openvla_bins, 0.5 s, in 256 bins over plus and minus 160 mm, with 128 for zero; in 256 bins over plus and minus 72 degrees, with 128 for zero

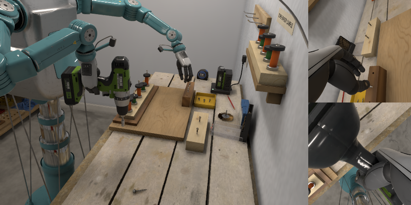R -203 -59 998, 7 29 95, -11 95 -28, 0, tips 20 57 110, 21 45 88, 5 37 79. L 152 -120 1385, 7 89 45, -47 -37 80, 22, tips 15 -28 124, 21 -65 126, 4 -65 125. Base. Camera 648, 3 -90 -44

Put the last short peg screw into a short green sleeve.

128 128 128 128 128 128 0 128 128 128 128 128 128 128 128 128 141 127 134 129 124 126 58 128 128 128 128 128 128 128 128 128 128 128 128
